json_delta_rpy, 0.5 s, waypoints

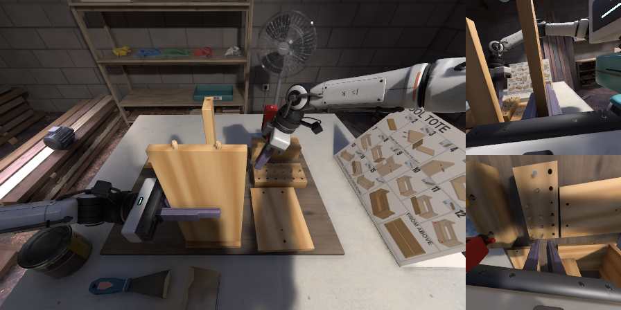R 577 -91 97, 8 30 -95, -97 25 0, 18. L 353 38 189, 0 -100 1, -100 0 0, 15. Base. Head 0 43. Camera 153 0 528, 73 0 -68, 0 -100 0

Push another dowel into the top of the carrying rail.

{"right": {"position": {"x": 1.6, "y": 0.1, "z": -31.9}, "rotation": {"roll": 0.1, "pitch": 0.1, "yaw": -0.7}}, "left": {"position": {"x": 0.2, "y": 0.0, "z": -0.5}, "rotation": {"roll": 0.1, "pitch": 0.0, "yaw": 0.0}, "grip": 0.00}, "base": {"forward": 0.2, "left": 0.0, "turn_left": 0.0}, "head": {"pan": 0.1, "tilt": 0.0}}
